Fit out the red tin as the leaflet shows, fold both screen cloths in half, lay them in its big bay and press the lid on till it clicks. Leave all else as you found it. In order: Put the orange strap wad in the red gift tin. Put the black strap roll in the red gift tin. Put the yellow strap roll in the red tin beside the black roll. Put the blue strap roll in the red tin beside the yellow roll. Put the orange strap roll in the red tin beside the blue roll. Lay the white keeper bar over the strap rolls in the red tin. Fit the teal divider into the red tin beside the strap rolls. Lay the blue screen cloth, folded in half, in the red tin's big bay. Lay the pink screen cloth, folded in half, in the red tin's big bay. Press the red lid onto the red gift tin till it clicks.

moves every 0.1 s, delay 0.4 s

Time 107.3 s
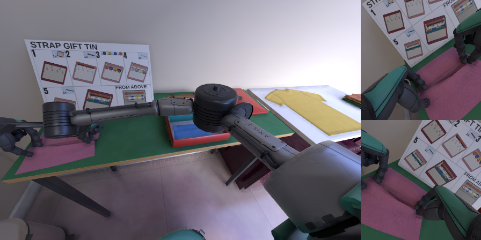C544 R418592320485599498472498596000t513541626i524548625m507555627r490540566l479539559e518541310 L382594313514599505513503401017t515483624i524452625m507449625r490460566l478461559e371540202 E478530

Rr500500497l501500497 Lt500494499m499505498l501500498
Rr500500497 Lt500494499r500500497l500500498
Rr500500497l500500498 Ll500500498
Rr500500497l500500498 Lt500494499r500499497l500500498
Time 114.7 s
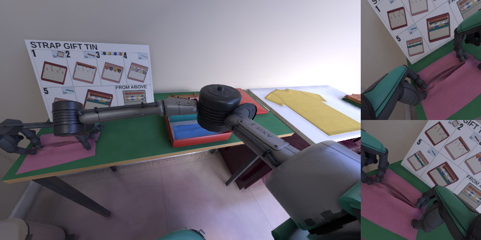C544 R419593321485599497464497593030t515512625i524555626m507560626r490541566l479539560e521541311 L383594309513599506522503402007t516466624i524450626m506436626r490460566l478461560e371539198 E478530

Rm500493499 Lt500492499m500507499
Rm500493499 Lt501492499m500507499
Rt500505500 Lm499507499
Rt500514499i499498500m499496498l500500499 Lt501496499i499501500m499507499
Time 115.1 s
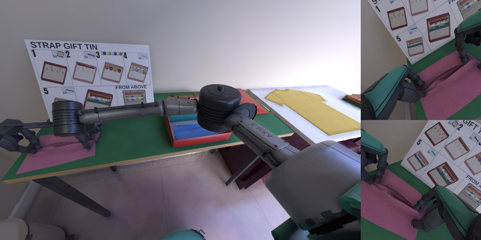C544 R419593321485599497464497593025t515512625i524548625m507555626r490541566l479539560e521541311 L383594309513599506522503402001t514462625i524452625m507441626r490460566l478461560e371539198 E478530

Rt501520497i498495498m499493496r500500497l500500497 Lt501498499m499508499
Rt501521496i497493497m498491495l501500497 Lt501494498i498503499m499504498
Rm499491497r500500497 Lt502488496i498505498m499506496r500500498l501500498
Rt500510498i499497499r500500497l501501498 Lt502482494i498507497m499508495r500500497
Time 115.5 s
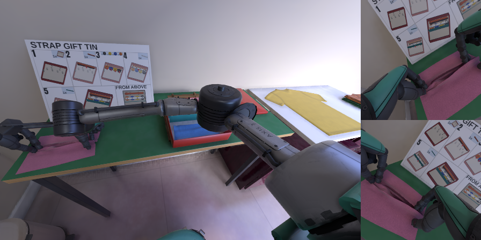C544 R419592321485599497464497593019t515515625i524547625m507551626r490541566l479539560e521541311 L383594309513599506522503402000t514459626i525450626m507444627r490460566l478461560e371539198 E478530

Rt500510498l501501498 Lt503481494i497508497m499509496r500500497l501500497
Rt500512498m499495498r500500497l500500498 Li497508497r500500497
Rt500511497r500500497l500500498 Lr500500497l501500497
Rt500512497l500500498 Lr500500497
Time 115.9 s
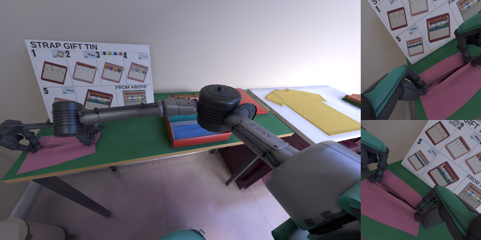C544 R419593321485599497464497593000t516530623i522543623m506544624r490541562l479540556e521542311 L383594309513599506522503402000t514459625i524450625m506445626r490460564l479461558e371539199 E478530

Rr500501497l500501498 Lr500500497l500500498
Rl500501498 Lm500510495r500500497l500500498
R500501500t501514496i498495498m499494497 L499502499t503481493i497509497m500511495l500500498
R500500500r499501499l500501499 L499501499t503480492r500499498l500499498
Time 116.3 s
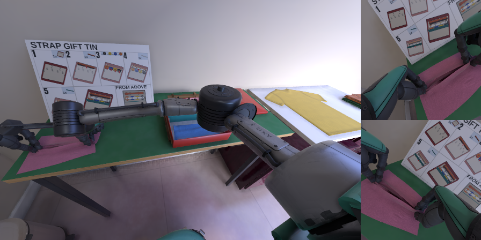C544 R419593321485599497464497593000t516531624i523544624m506545624r490540559l479540553e521541311 L384594309514599506522503402000t513458625i524451625m505445626r490460561l479461555e371539199 E478530

R500499500i498494497 L500500499
Rr500502499 Li498510496l500499499
R500496500 L500497500r499499499l500499499
R500491500t501515495e499492501 L500491500t503485495i498507497m500509496
R500484500 L500484500t502490497i498503499m500507497r500499499l500499499
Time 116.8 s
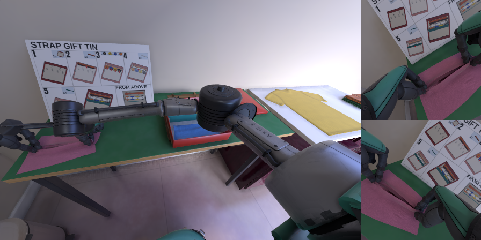C544 R420593321485599497464498593000t516531624i522544624m507544624r490542556l478541551e522541311 L384594309514599505522502402000t513457625i523450626m506445626r490459558l479460552e371539198 E478530

R500479500 L500479500r500498499
R500479500499500499500 L500479500
R500483500 L500484500r500499500
R500490500 L500490500i499503499
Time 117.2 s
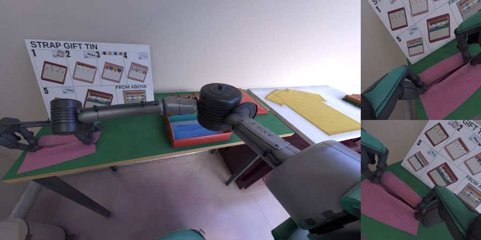C544 R420590320485599497464498593000t516531624i522543623m507544624r490543556l478542551e522539311 L384591309514599505522502402000t514457625i523454624m507445627r490458557l478459551e371539198 E478530

R500496500 Ll500500501
hold
hold
R501500500 L501500500
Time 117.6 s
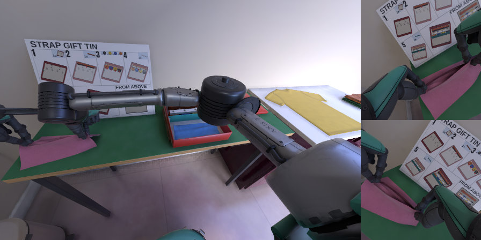C544 R420582320486599496464499593000t516531624i522543623m507544624r490543556l478542551e521536311 L384583309514599505522502402000t514457625i523452625m507445627r490457556l478458551e371537198 E478530

R507501501 L508501502
R514503504501500501500 L516503504
R519503506 L521503506
R520503506e520499506 L522503507
R520502506 L522502507
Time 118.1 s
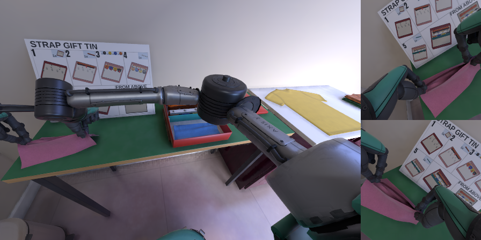C544 R420582320486599496463499593000t516531624i522543623m507544624r490543556l478542551e523536312 L384583309514599505522502402000t514457625i523453625m507445627r490457556l478458552e371538199 E478530

R520502505 L522503506
R520504505 L522504506
R520504505 L522505506e500501511
R520504505 L521505506
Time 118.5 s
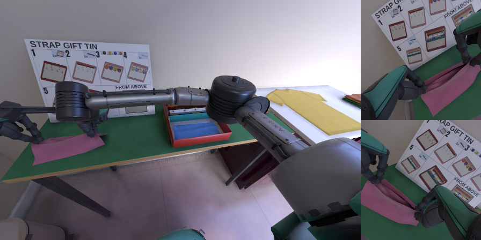C544 R427583322485599497464497593000t516531624i522543623m507544624r490543556l478542551e529536313 L392584311514599505522502402000t514457625i523453625m507445627r490457556l478458552e371539201 E478530

R519505505 L520506505
R518507505 L518508504
R517508504e516500501 L516509504
R514509503 L515509503
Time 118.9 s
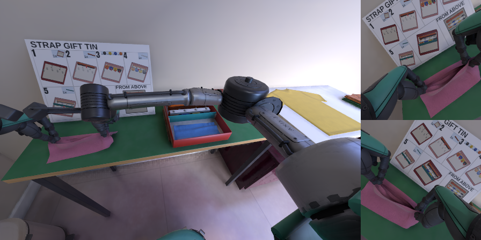C544 R435584325485599497464497593000t516531624i522543623m507544624r490543556l478542551e538537315 L401586314514599505522502402000t514457625i523453625m507445627r490457556l478458552e372540206 E478530

R512510502 L511509502
R510511502 L506506501
R508510502 L502502500
R505505501
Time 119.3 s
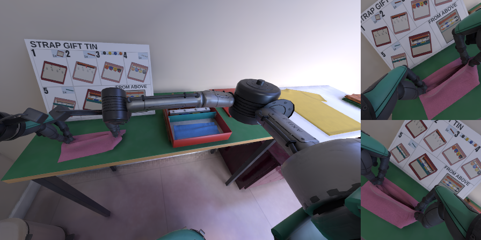C544 R443587327485599497464497593000t516531624i522543623m507544624r490543556l478542551e546538316 L409589316514599505522502402000t514457625i523453625m507445627r490457556l478458552e372542211 E478530

hold
hold
R500500500
hold
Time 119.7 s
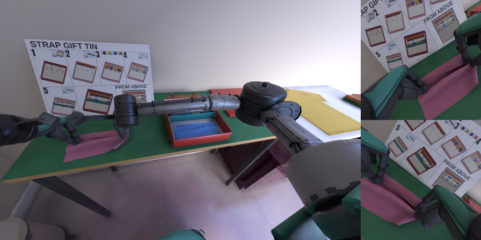C544 R448592328485599497464497593000t516531624i522543623m507544624r490543556l478542551e550540316 L412592316514599505522502402000t514457625i523453625m507445627r490457556l478458552e373544213 E478530

hold
R496495500 L493497500
R492491500 L486495501
R490488500 L485492500
R491486500 L488491499
R492485500 L493493499
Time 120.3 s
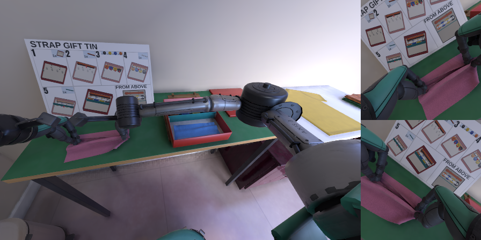C544 R448592328485599497464497593000t516531624i522543623m507544624r490543556l478542551e550540316 L412592316514599505522502402000t514457625i523453625m507445627r490457556l478458552e372543212 E478530

R494485500
R494486499
R495488499e494491500
R497493500
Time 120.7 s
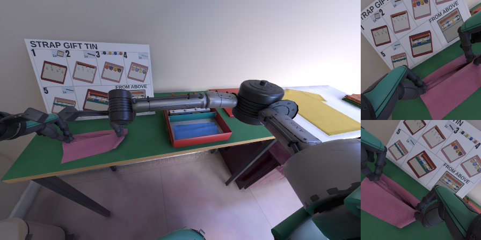C544 R444587328485599497464497593000t516531624i522543623m507544624r490543556l478542551e546538316 L406589316514599505522502402000t514457625i523452625m507445627r490457556l478458552e372542211 E478530

R499497500
hold
hold
R501498500 L501499500
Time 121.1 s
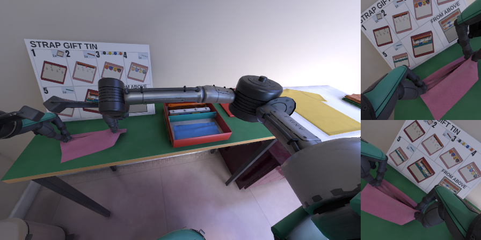C544 R442581328485599497464497593000t516531624i522543623m507544624r490543556l478542551e544535316 L406588316514599505522502402000t514457625i523453625m507445627r490457556l478458552e372542210 E478530

R506493501501500497500 L506497501501500497500
R512487502502500493500 L513495503502500494500
R519480504502500490500 L522494504503500490500
R524475505503500488500 L529493505503500487500
R528474506503500487500 L534492507503500487500
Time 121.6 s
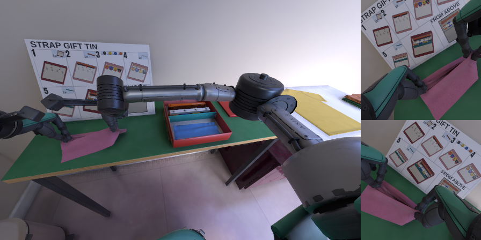C544 R442580328487599498463497593000t516531624i522543623m507544624r490543556l478542551e544534316 L407588317515599505522502402000t514457625i523453625m507445627r490457556l478458552e372542211 E478530

R531476506503500487500 L536492508503500488500
R535482507502500491500e519485498 L539494509502500491500
R537489508501500495500 L541496509501500495500
R540495509500500497500 L541497509501500498500
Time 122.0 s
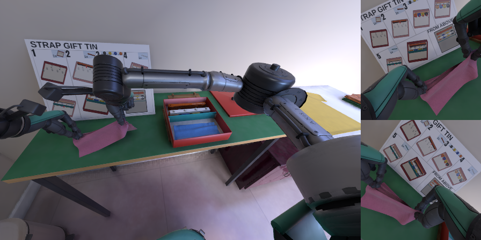C544 R453571330503600501463500593000t516531624i522543623m507544624r490543556l478542551e547527316 L419585319532594509522502403000t514457625i523453625m507445627r490457556l478458552e373544213 E478530

R541498509 L541499509e508506528
R540498509 L540499509e510504530
R540498509500500499500 L541498509
R540498508 L541498509500500499500
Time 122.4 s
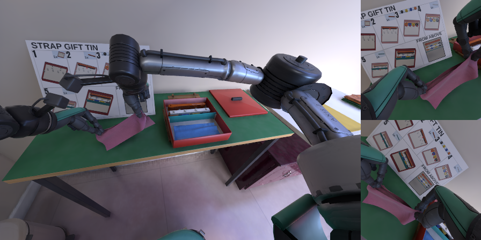C544 R469566334512599503463501593000t516531624i522543623m507544624r490543556l478542551e558524315 L436583323540591511522502403000t514457625i523453625m507445627r490457556l478458552e375548222 E478530

R540498508 L540499508
R540498509e537500482 L539499508
R538499508500500499500 L538499508
R530498506 L530499507501500500500e516501522
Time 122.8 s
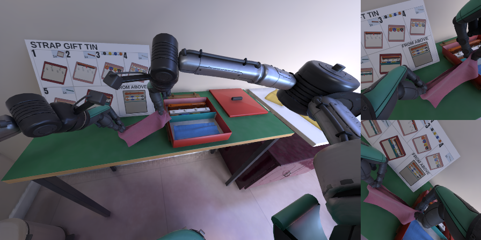C544 R487565337513599504463502593000t516531624i522543623m507544624r490543556l478542551e575525310 L454583326541591511522502403000t514457625i523453625m507445627r490457556l478458552e381550235 E478530

R520499504 L520499505
R509499502 L510499502
L503500500
R500499500
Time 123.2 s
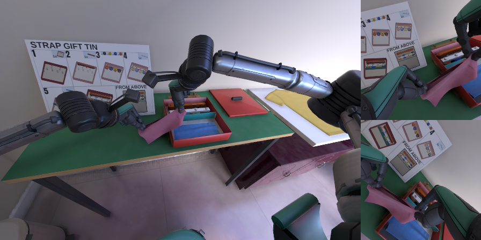C544 R502564341514599504463501593000t516531624i522543623m507544624r490543556l478542551e589526303 L470582330541591511522502403000t514457625i523453625m507445627r490457556l478458552e388552247 E478530

hold
hold
hold
R498503500500500502500 L496499500499500502500
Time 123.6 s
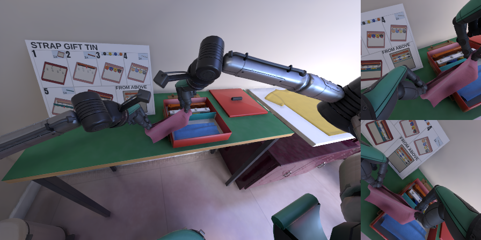C544 R505564341514599504463502593000t516531624i522543623m507544624r490543556l478542551e592527301 L472582330541590512522502403000t514457625i523453625m507445627r490457556l478458552e390552249 E478530

R496507500499500504500 L492498500499500504500
R494511500498500506500 L489497499499500506500
R494512500498500508500 L489497499498500507500
R501511502499500507500 L497497501498500507500
R510508505499500506500 L507497504498500506500
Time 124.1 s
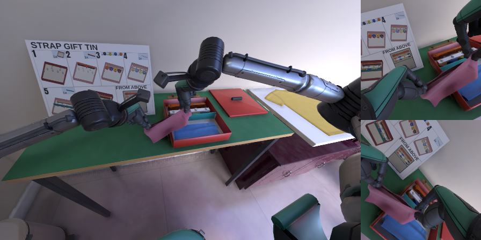C544 R504566341511599503463501593000t516531624i522543623m507544624r490543556l478542551e592527301 L471582330539592511522502403000t514457625i523453625m507445627r490457556l478458552e390551249 E478530

R515507506499500505500 L513498505499500505500
R514507505499500505500 L512498505499500505500
R505510502499500505500 L503499502499500505500
R495512500498500506500 L493499500499500506500
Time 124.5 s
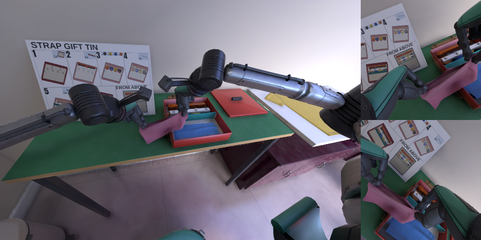C544 R503570342503600501463500593000t516531624i522543623m507544624r490543556l478542551e595529299 L468581331530595509522502403000t514457625i523453625m507445627r490457556l478458552e390549250 E478530

R491513499498500506500 L489500499499500506500
R491513499499500506500 L489500498498500506500
R492512499499501505500 L491500498498500505500
R494509499499500504500 L493500499499500504500
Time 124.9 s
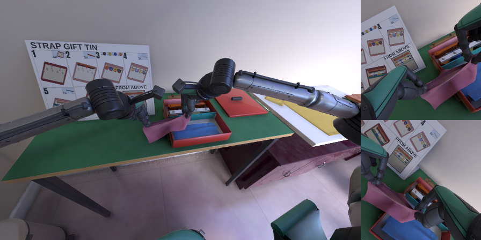C544 R506575344493600499463498593000t516531624i522543623m507544624r490543556l478542551e600532294 L470581332522597507522502402000t514457625i523453625m507445627r490457556l478458552e395547255 E478530

R497505499 L496500500500500503500
R499501499500500501500
hold
hold
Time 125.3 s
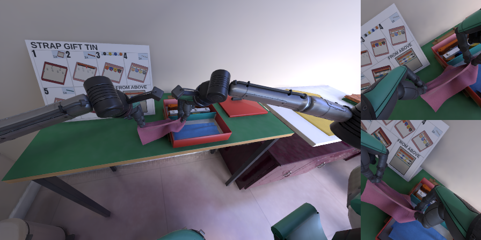C544 R502579344487599498464497593000t516531624i522543623m507544624r490543556l478542551e600533294 L466581331515599505522502402000t514457625i523453625m507445627r490457556l478458552e394546255 E478530

R500500500
R499500500 L499500499
R494500499 L495500498
R490499498 L490499497e493497494
R488499497 L488499497e491496492
R488499497 L488500497
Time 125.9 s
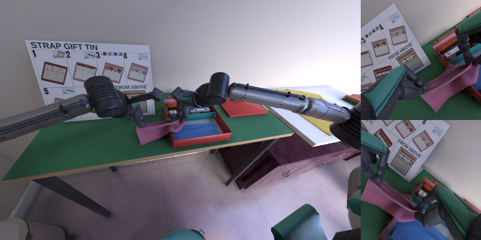C544 R502580343485599498463497593000t516531624i522543623m507544624r490543556l478542551e600534294 L465581332513599505522502402000t514457625i523453625m507445627r490457556l478458552e394545255 E478530

R489500497 L489500497
R489500497 L489500497
R488500497e490497508 L489500497
R488500497 L488500497
